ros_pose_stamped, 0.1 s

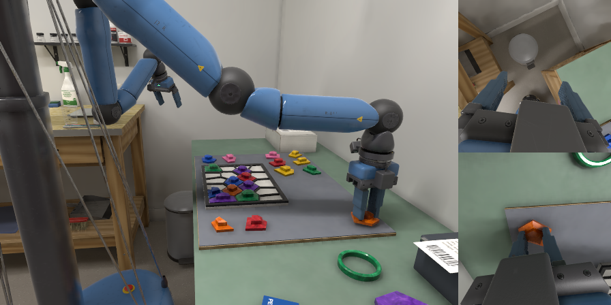R 608 -470 39, 0 0 -100, -99 16 0, 29. L 358 448 177, 33 28 -90, 61 -79 -2, 94. Base. Camera 75 -895 377, 38 87 -31, 92 -40 1
right_pose: {position: {x: 0.6083, y: -0.4703, z: 0.0390}, orientation: {x: -0.650, y: 0.760, z: -0.001, w: 0.002}}
right_gripper: {position: 0.0291}
left_pose: {position: {x: 0.3576, y: 0.4481, z: 0.1768}, orientation: {x: -0.924, y: -0.311, z: -0.208, w: 0.083}}
left_gripper: {position: 0.0940}
base: {forward: 0.0000, left: 0.0000, turn_left: 0.000}

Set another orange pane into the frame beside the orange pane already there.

right_pose: {position: {x: 0.6014, y: -0.4613, z: 0.0555}, orientation: {x: -0.655, y: 0.756, z: -0.003, w: 0.003}}
right_gripper: {position: 0.0000}
left_pose: {position: {x: 0.3574, y: 0.4483, z: 0.1768}, orientation: {x: -0.924, y: -0.311, z: -0.208, w: 0.082}}
base: {forward: 0.0001, left: 0.0000, turn_left: 0.000}
